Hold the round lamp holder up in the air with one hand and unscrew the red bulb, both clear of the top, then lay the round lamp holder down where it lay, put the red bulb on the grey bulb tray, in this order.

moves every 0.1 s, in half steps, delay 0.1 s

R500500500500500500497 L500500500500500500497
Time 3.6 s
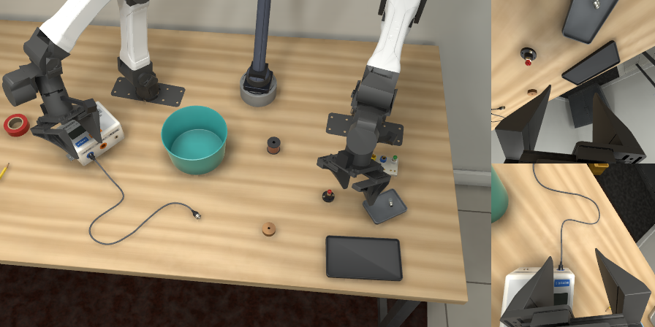C559 R402769420521583449452464420075 L557770390485583447555462426075

R508486505499488508500 L497494510505516492500
R519466514500470520500 L493484523514542479497
R534448520496446540497 L486476535522570466500
R548432523490420559500 L475468542527598455497
R560424522480400574497 L466470541528618447500
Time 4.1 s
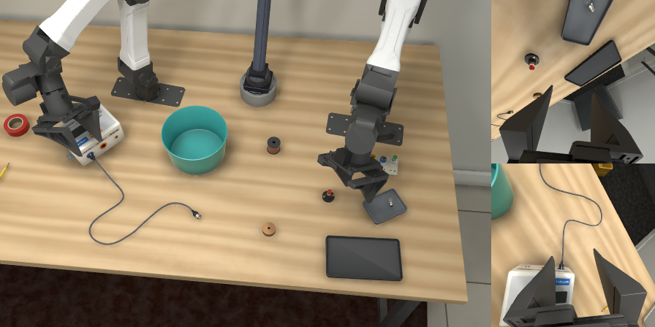C559 R405766421521585451466460415069 L556768392484587453539462416066

R569432527477386584500 L465480545530632443497
R574442524473382588497 L465496547532640443500
R575450516468380593500 L467506545532644445497
R575462512464380593497 L467522545534646449500
R577476512462382591500 L469540549535646453497
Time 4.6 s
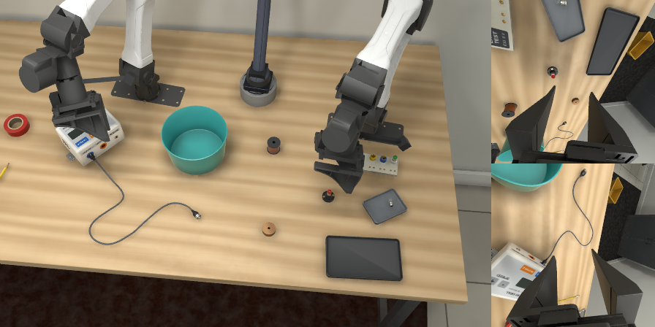C559 R419756423516584448539447425060 L550767397487596477468474409060

R580480508458384590496 L467558545532638461500
R580478502452386589500 L462576534527624469497
R585476497446388589500 L467586527522600478500
R587476491442392588500 L477592524520572484497
R592472486434394588500 L486582517513546489500
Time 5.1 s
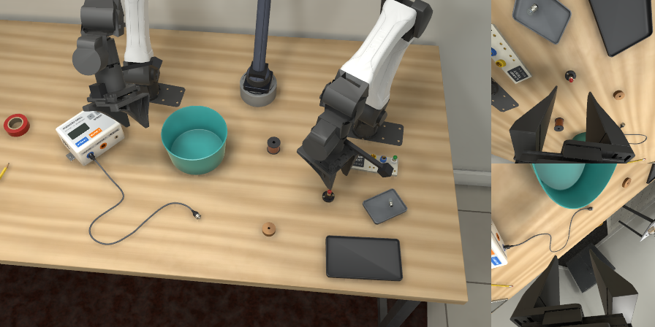C559 R437751426519577439592464483056 L545778403497600498418497443051

R598466482427396585500 L489560509509528495497
R605462479419398580500 L491540505504516498500
R609458477414402575500 L492526501502510500497
R617456476406404571500
R627454477401404564500 L494514501502504500497
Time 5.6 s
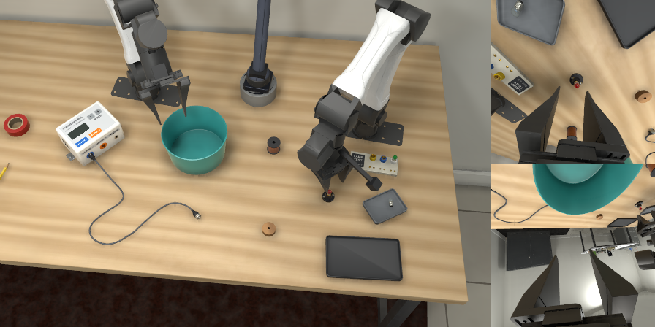C559 R458747427534560428587507548056 L545784404500600501413500451045

R635462478400410556500 L496512504502504500500
R639472479404416548500
R633486480418426538500
R622500483435440529500
R594512482454456519500
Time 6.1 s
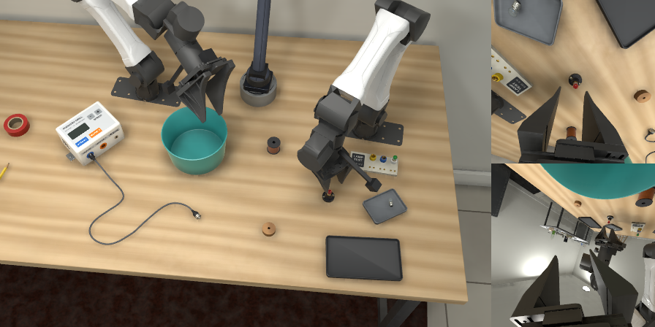C559 R480746427557542429549552570056 L544784404499600501413500451042

R560518480472476513500 L497510506502504498497
R532514481 L497510506502504498497
R518508486492494503500
R511506491
hold
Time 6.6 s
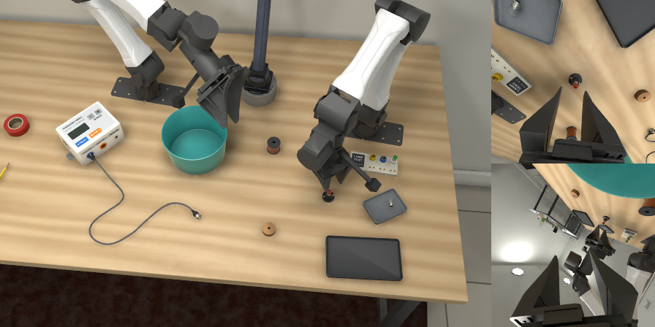C559 R487748424561538431539562568056 L544784404500600501413500451039

hold
hold
L498516500500500498497
L496522498498500498500
L494530495498498498497
L494538495
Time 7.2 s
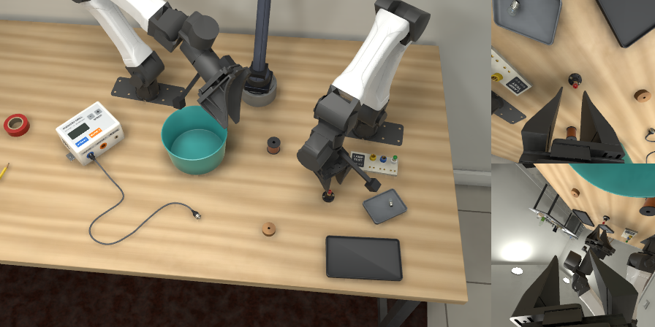C559 R487749424562538431539562568056 L544785403499600501413500451033

L496538496498498496497
L498536498
L498530500498500496497
L500522500
L502516500500500498497
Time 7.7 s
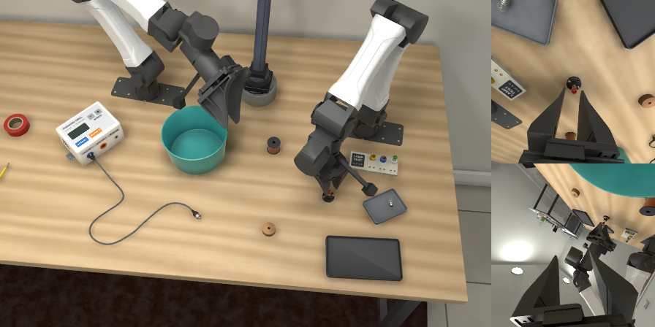C559 R487749424562538431539562568056 L543789403500600501413501451027

hold
hold
hold
L502506502
L500504502500500500497
L498502502
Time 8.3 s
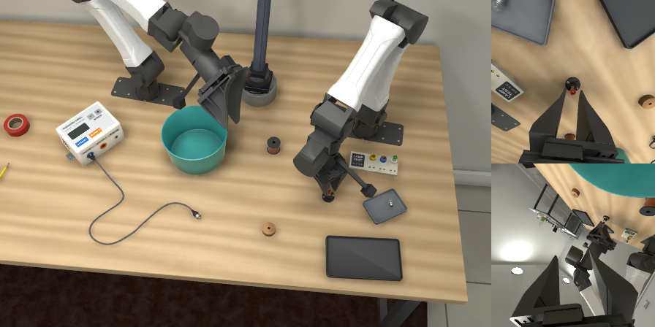C559 R487749424562538431539562568056 L543789403500600500413500451021

L500502500500500500497
hold
L500502500500500500497
hold
L500502500500500500497
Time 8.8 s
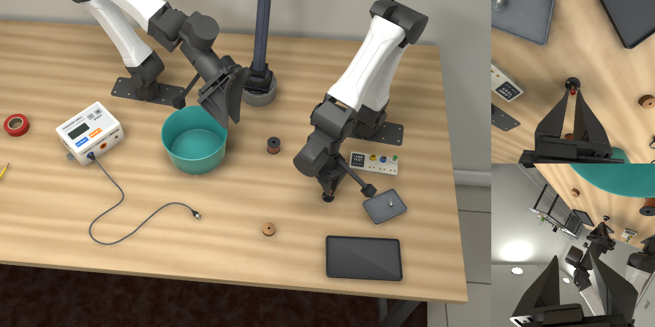C559 R487749424562538431539562568056 L543789403500600500413500451015

hold
L500502500500500500497
hold
L498502500500500500497
hold
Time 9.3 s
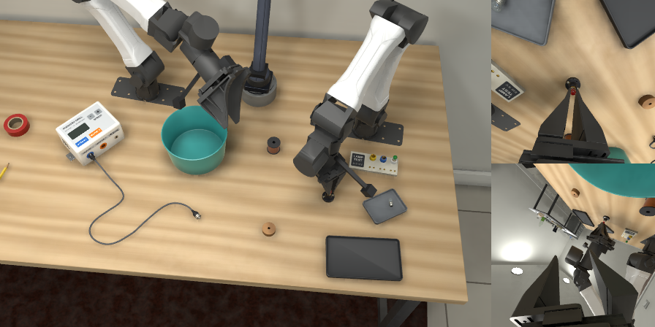C559 R487749424562538431539562568056 L543789403500600500413500451010

L500498502
L499478508502500500500
L499450514504502504500
L486420517503504510500
L466388517498508522500
L432364517488516539500
L401354524480526554500
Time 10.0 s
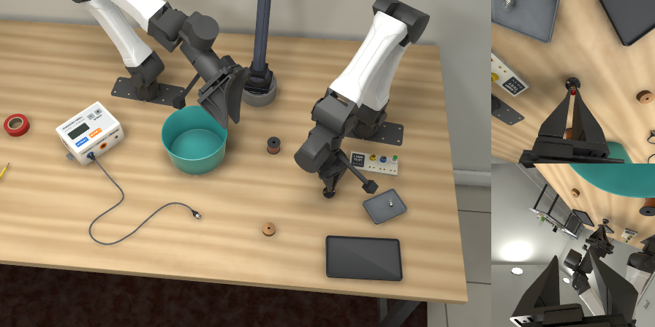C559 R487749424562538431539562568056 L542782403496600499412497452010

L369352524472536573500
L341352523464544589500
L328364530464550597500
L317378535461556602500
L321394539461558600500
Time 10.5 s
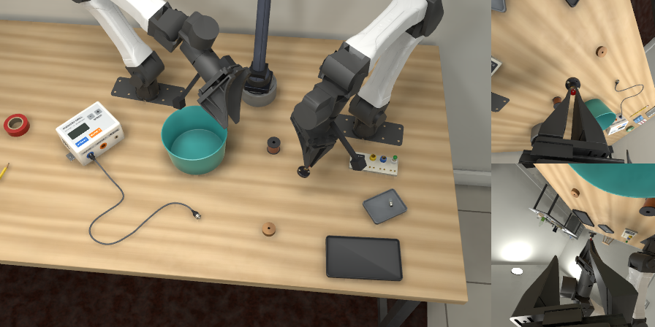C559 R487749424562538431539562568056 L523760407459591488414458471010

L338418547466558593500
L366446546472550575500
L389460541477542562500
L418472532483532546500
L445482524
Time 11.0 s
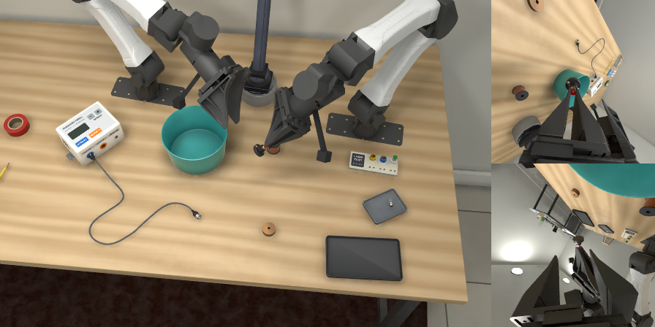C559 R487749424562538431539562568056 L502752414424565492435424499010

L464486516492514521500
L479488512493510513500
hold
hold
hold
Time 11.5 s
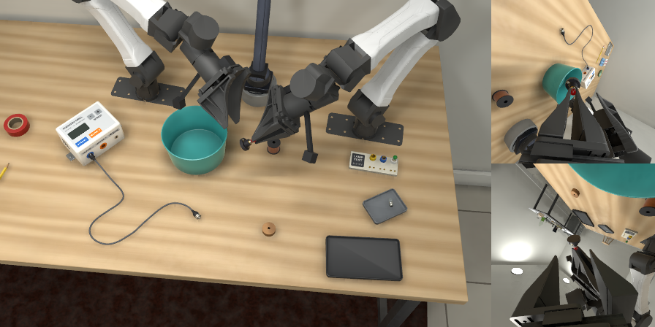C559 R487749424562538431539562568056 L497751416418558495442419505010

hold
R511506491498496498497
R518508480496496498500
R529510469494496495497
R536514460494496495500
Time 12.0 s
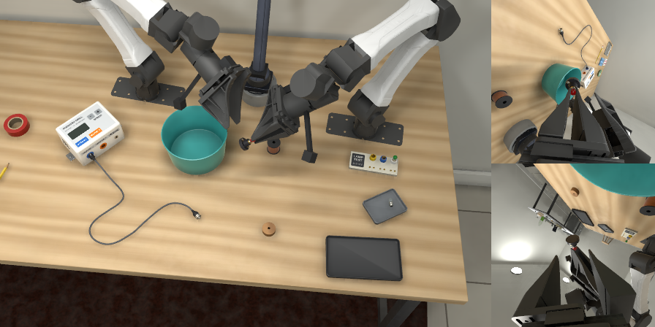C559 R488749423562537431539562568050 L497751416418557495442418506010

R543508452493496493500
R545500451491496491500
R543496454
R536492462493496491500
R529488469493498493497
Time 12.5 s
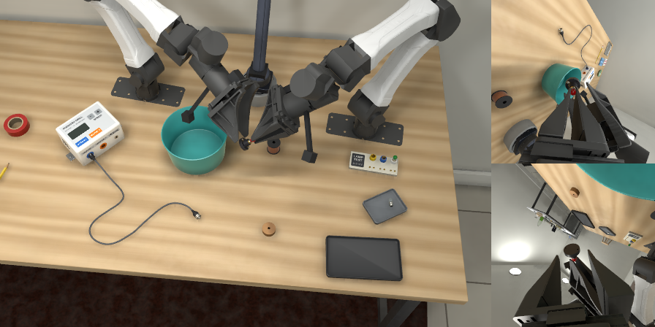C559 R493754416562537431538562568050 L497751416418557495442418506010

R523484476495498493500
hold
hold
hold
hold
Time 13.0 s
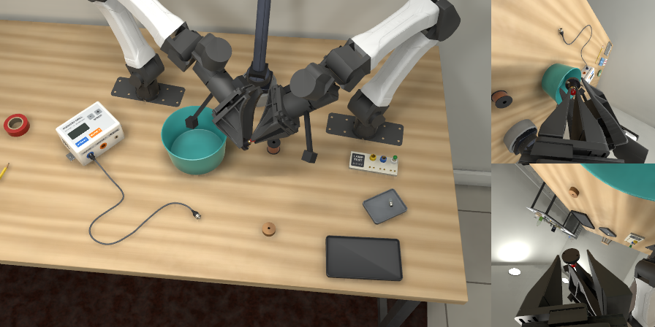C559 R495755415563537431538562568047 L497751416418557495442418506010

hold
hold
R509478489494498495473
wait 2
R511478491
hold
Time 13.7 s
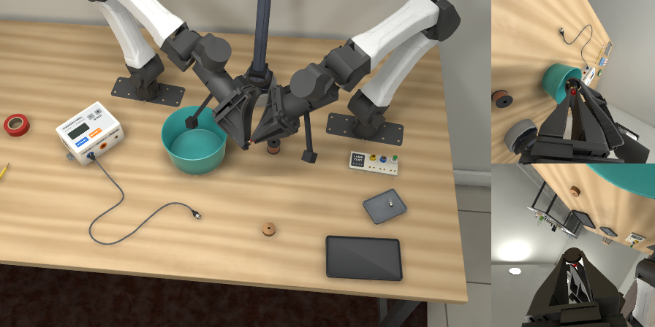C559 R494755415563536431538563568029 L497751416418558495442419506010

hold
L498500502524482505500
L502504500554460504500
L506508503586438503500
R509478491 L507510509614420504500
R509476491495500493500 L505506513636408504500
R509476491 L504504517650400506500
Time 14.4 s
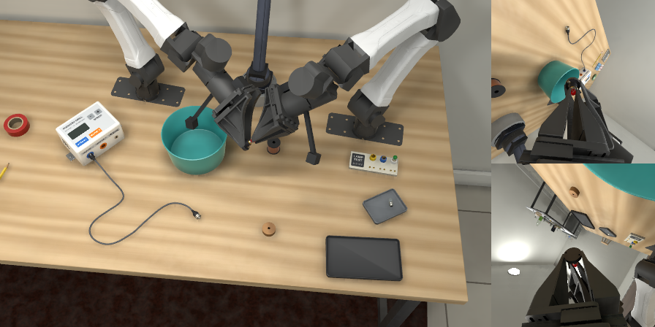C559 R495755415563537432538562568029 L497751416418557495446420473010

L504500521658396507500
R507478491 L501496524660394509500
L499492530662396511500
R507480493 L497488530662396511500
R505482492496498496500 L495484530662398513500
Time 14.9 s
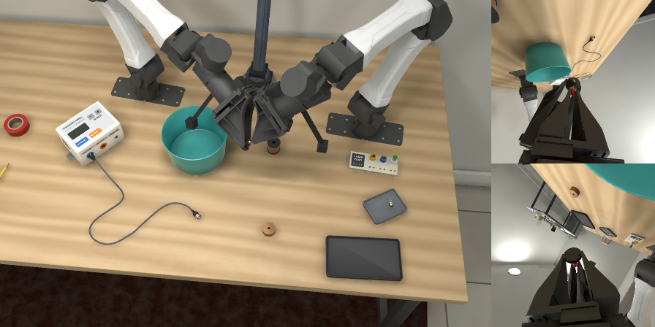C559 R495755415563537431538562568029 L498752415419558493483466408010

R503486494 L493482529664398513500
R501488494 L491482529664398513500
R498492496496500498500 L489484527662398513500
R496494496 L486482521661398515500
R494496497 L484478516661398517500
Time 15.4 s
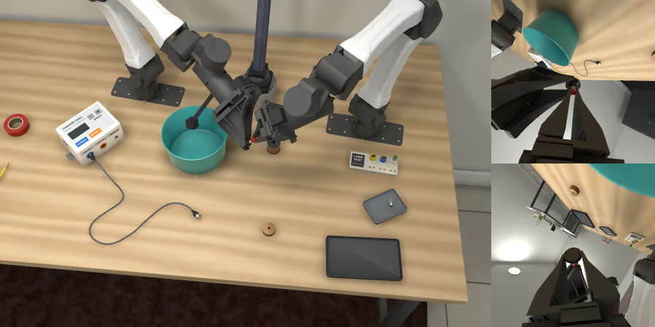C559 R495755415564536432538562568029 L498752415419559493536539416010

R494498499496500500500 L487470513659398521500
R494502503 L489466513656398525500
L491468511656398525500
R491508505 L491470505654398524500
R491504505 L494470501650398524500
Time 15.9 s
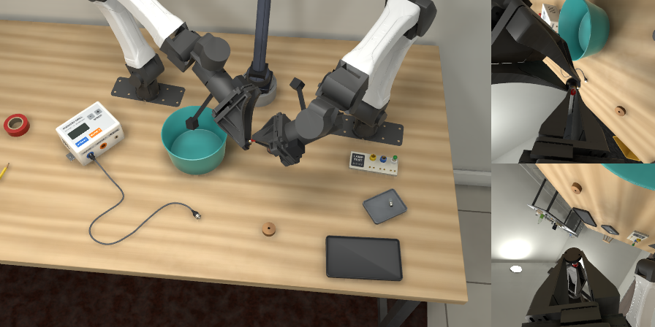C559 R495754414563535431539563567029 L498752416420559493559580495010

L494472497645402521500
R489506505 L496478498629412520500
L498484498611424516500
R490510503 L500486500585442513500
L502490500559458510500
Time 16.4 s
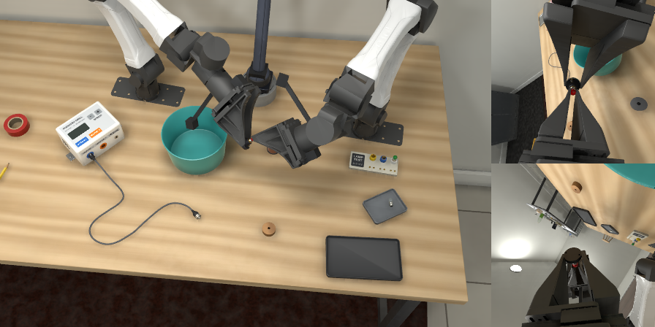C559 R495753414564534431539563567029 L498751416419558494538560570010

R488512503500500502500 L500490500537472508500
R488512503
hold
hold
L500494498504496504511
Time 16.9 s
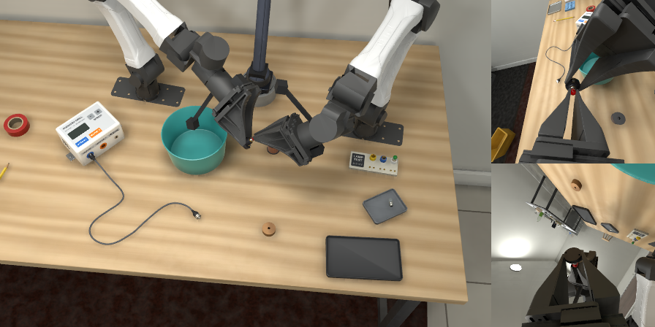C559 R495753414565533431539563567029 L498750417419558495527545585010

hold
hold
L500496500500498502500
R492508503506500505500 L500494500482510502508
R499510506517496508500 L498492500451532503500
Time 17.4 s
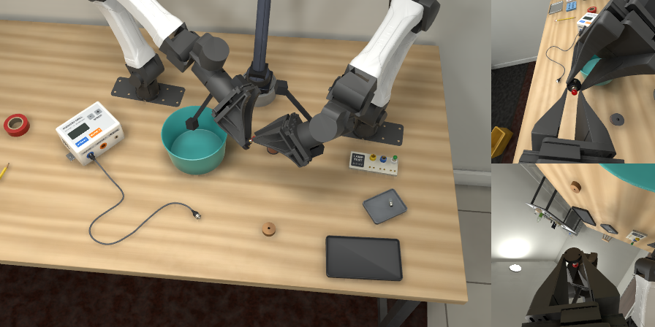C559 R495754414565534431539563567029 L498750416419558494525544586028

R503512508525492509500 L498496502418558499500
R507506509529486507500 L500506504388582492500
R511498507530482503500 L498508500366598490500
R509502509530480503500 L502508496351608486500
R503510512530478505500 L504512496345612486500
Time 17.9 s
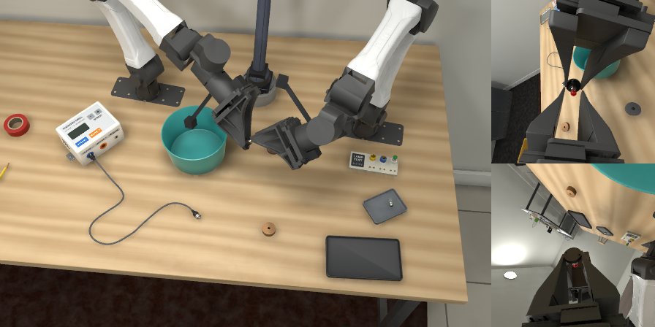C559 R495753414566541437534558574029 L497751417418558495547571553029

R501516512529476507500 L507516493343612483500
R501514512527476507500 L505514490341612483500
R501510512528476505500 L505510486339612485500
R503508512526476505500 L504500482337610485500
R503506514528476503500 L504492480336610487500
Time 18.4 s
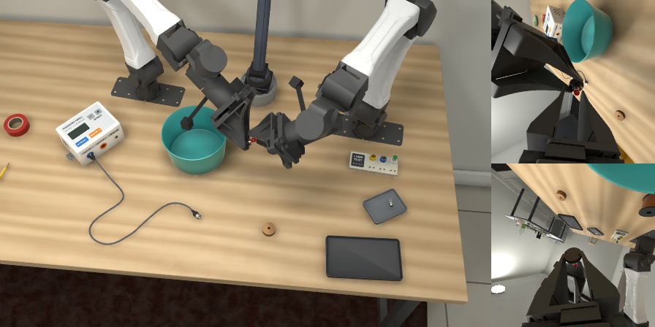C559 R494755415570550449526548584029 L497751417418558495555574461029

R503504514528476503500 L504494480336610487500
R501504512528476503500 L506500483337610485500
R501502512528476503500 L504500482336610487500
R501502512528476501500 L498492482334608489500
R503500514528478501500 L494490481332608490500
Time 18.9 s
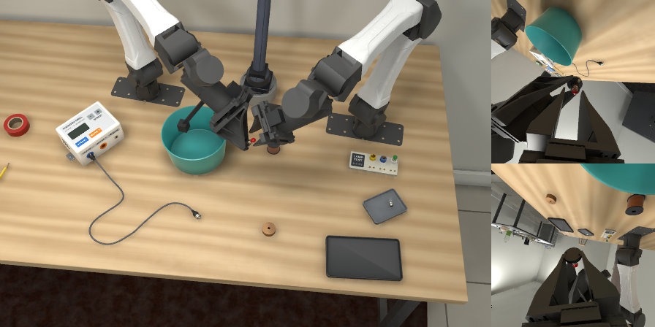C559 R494755415574556463517537591029 L497751416418557495515512402029

R501500514528478501500 L494494481334608489500
R503500514528478501500 L492490483334608489500
R501498512528478501500 L489484487334608490500
R501498510526478501500 L489484493342604493500
R501498508524480501500 L490486499354596493500
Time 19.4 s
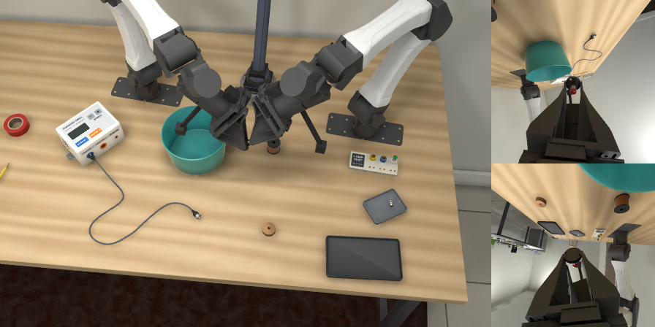C559 R494755415576561477508525596029 L496751416418557495463440430029

R501498506522482500500 L492488501374584495497
R502496504518486500500 L494490501396570497500
R502496500 L496492502420556500497
R500494498 L498494500
R500494496 L498498500
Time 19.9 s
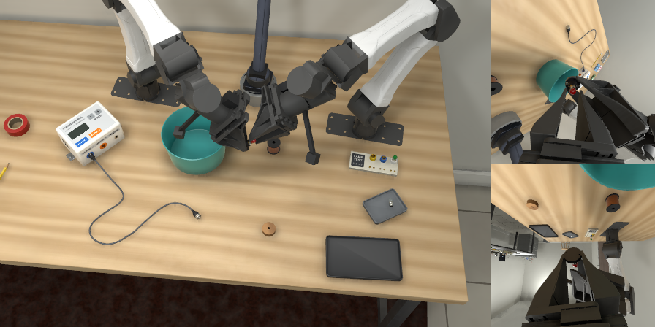C559 R494755415577563488502516599029 L496751416418557495444418492023

hold
L498498500
L498496500492506503500
hold
L500498500
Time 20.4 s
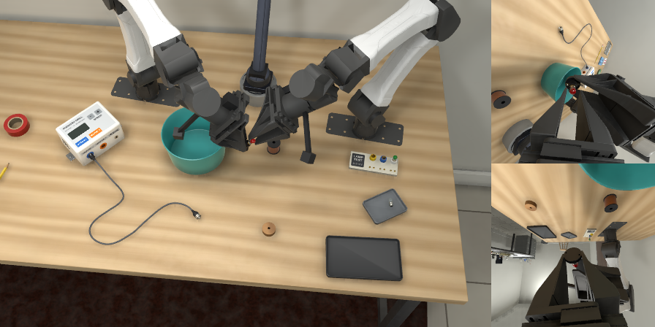C559 R494755415577563490501515599029 L496751416418557495443418505023

L500502498498502502500
L498510496500502502500
L499514494500502500500
L499514492
L499514494500502500497
hold
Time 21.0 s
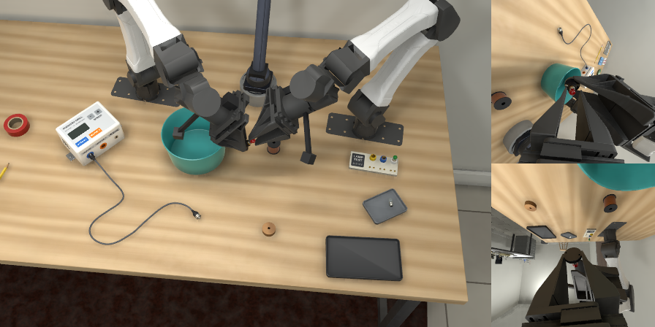C559 R494755415577563490501515599029 L496751415418557495443418506020

L498512498500502500497
L498510498
L498510498500502500497
hold
L498510498500502500497
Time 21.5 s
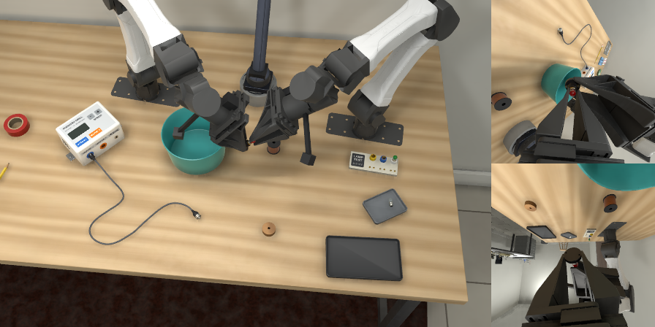C559 R494755415577563490501515599029 L496752415418557495443418506014

hold
L498510498500502500497
hold
R505492494498500498500 L500510498514490499500
R507488493492506497500 L506508501540470498500
R507486491485512494500 L510508503570448499500
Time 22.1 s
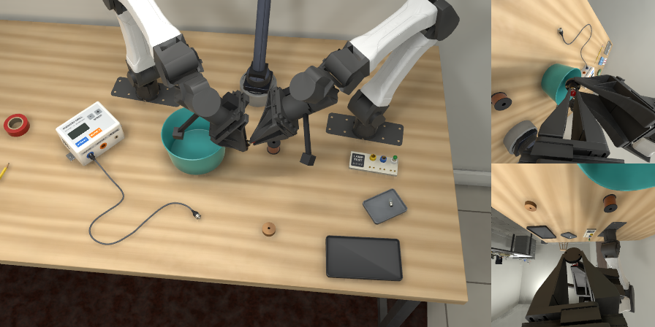C559 R494755415577563490501515599029 L496752415418556495443418504010

R507484489479516494500 L511510507600428501500
R506482485473520493500 L511508509627412501500
R501480486471522493500 L508504517642404503500
R502480484471522493500 L508502519652398504500
R502482484470524495500 L506502521658394505500
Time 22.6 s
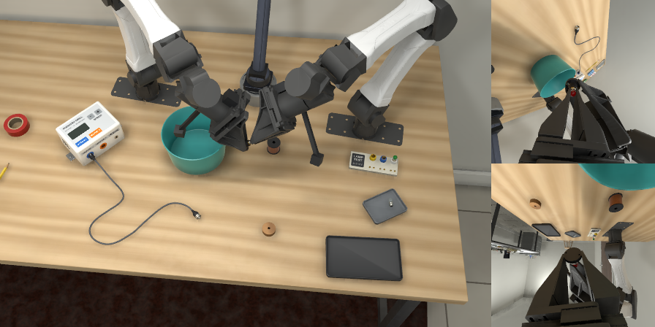C559 R494755416577561480507522597029 L497752415418557495456431442010

R502484482468524495500 L506500523662394507500
R502484482468524495500 L504496523662394507500
R500484482469524493500 L499494524662394509500
R496486481469524493500 L497490524662396509500
R496486481469524493500 L494492521662396509500
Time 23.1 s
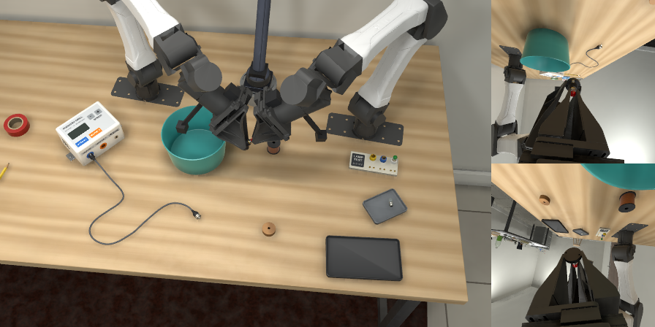C559 R495755416575556466516534593029 L497752415418557494504496400010

R496486481468524495500 L494496521662396509500
R496484483468524495500 L492496517662396511500
R494482483468526495500 L491490513660396513500
R494480483469526493500 L491482509657396515500
R492482485471524493500 L491476507657396519500
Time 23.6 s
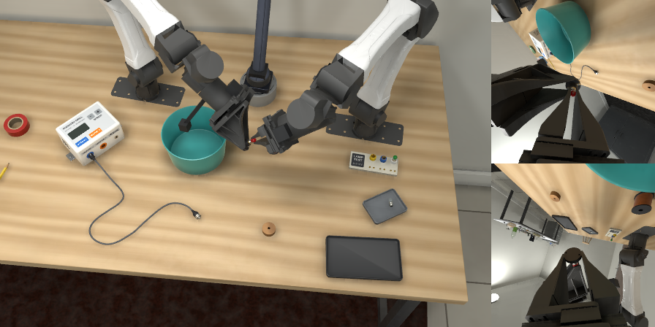C559 R495754415572551453524545586029 L498753415419558494547559434010

R491488487473524493500 L494476503657396519500
R489488489472524495500 L494478499657396519500
R489490491472524495500 L496480498655396518500
R491490493472524495500 L499480494651398518500
R490492495474520497500 L501484494637404515500
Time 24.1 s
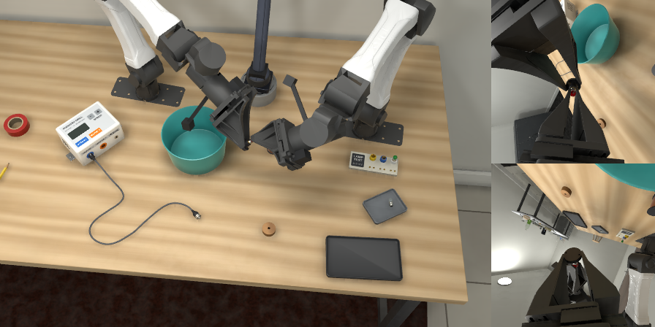C559 R495754415568542440533556576029 L497752416418557495553579530010

R488494497476518497500 L499488494621414513500
R486496499480514500500 L498492496597430510500
R486500501 L502496498572446508500
R486504503488508503500 L502500498548462505500
hold
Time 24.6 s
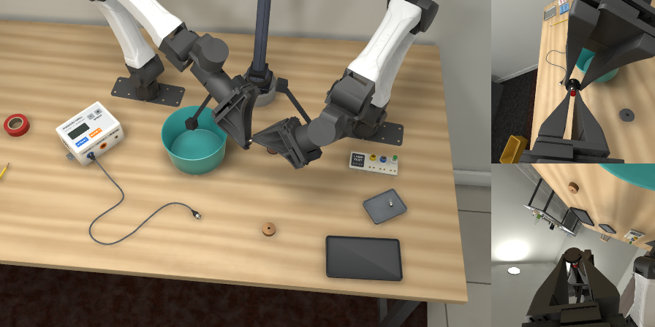C559 R495753415566535433538561569029 L498751417418557495530551581010

hold
hold
L503504494504492500510
hold
hold
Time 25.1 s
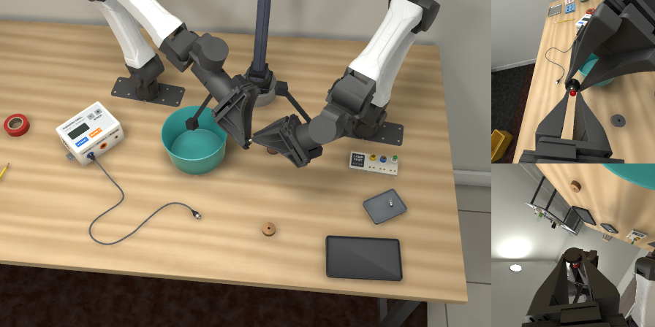C559 R495754415564534431539563567029 L498751417418556495526545586020

hold
R492504503500502504500 L502504498494500499508
R497510506509500507500 L504506500470518495500
R501514508519496508500 L504508502439540489500
R507514511527488509500 L506510501405566488500
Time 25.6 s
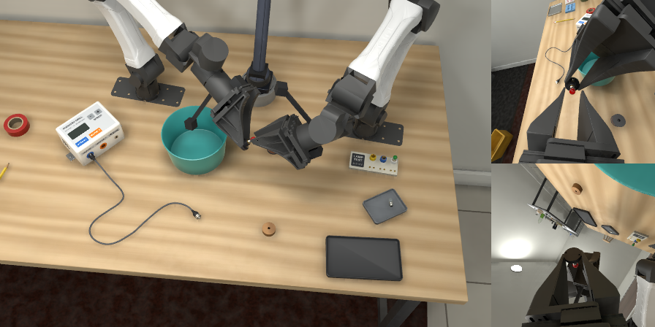C559 R494755415563535431538563568029 L498751417418557495529549583028

R515508514532482505500 L504512496375586485500
R517502510532478503500 L503508492357600487500
R511504511530476503500 L503510490347610486500
R505510513530476505500 L505512490343612485500
R503512512530476505500 L505514486341614483500
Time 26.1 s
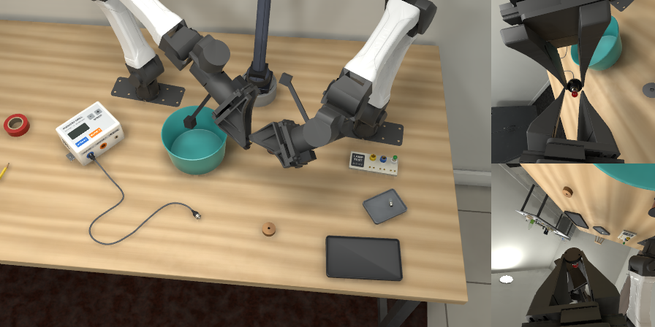C559 R495754415568545442531554578029 L497752416419558495556581519028

R501510512528476505500 L505510486341614483500
R501506510528476505500 L506506485339612485500
R501504510528476503500 L504496480336610487500
R501504512528476503500 L504490478336610487500
R501504512528476503500 L504494480336610487500
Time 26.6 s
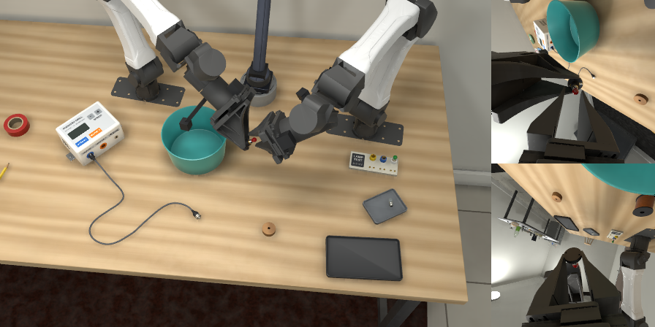C559 R494755415572552454523544587029 L497753416419558495544555429028

R501504514528476503500 L506494479336610487500
R501504514528476503500 L502488478334610489500
R501502512528476503500 L498482478332610490500
R501500512528476503500 L496486479332608490500
R501500514528476501500 L496490483334608489500
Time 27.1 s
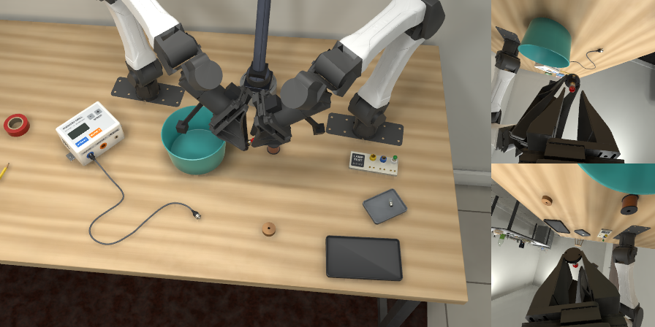C559 R494756415575558469514533594029 L497751415418556494493480402028

R501500514528478501500 L493490487334608489500
R501500514528478501500 L491486491338606491500
R501500510526480501500 L490486495348600492500
R503498506524482501500 L492488497362592493497
R502496504520484500500 L494490499384578496500
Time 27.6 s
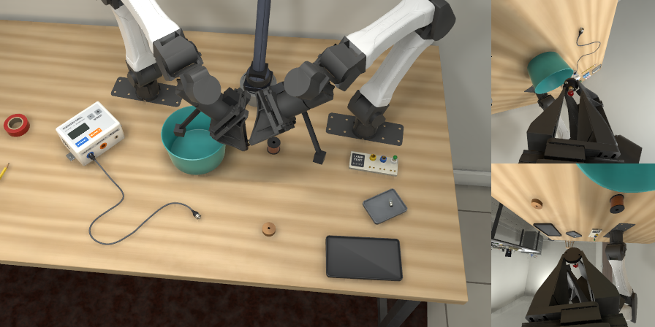C559 R494756415577562483505521598029 L497751414418557495450424458025

R502494500 L494492503406564498496
R502494500 L496494504432546499500
R502492498
L496494504
R502494498504496498500 L496496502
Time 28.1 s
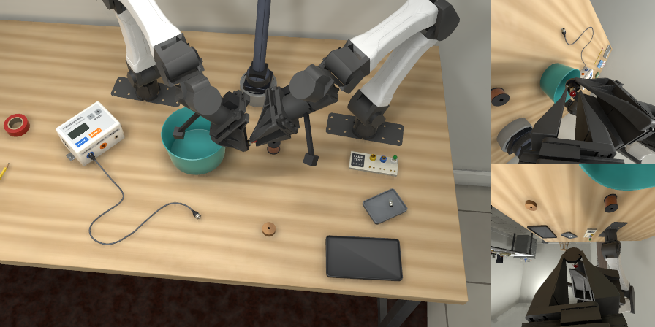C559 R494755415577563490501515599029 L497751415418557494443418502021

L498498502490508503500
hold
hold
L498498500498502502500
L498498500500500502497
L498498500502498502500
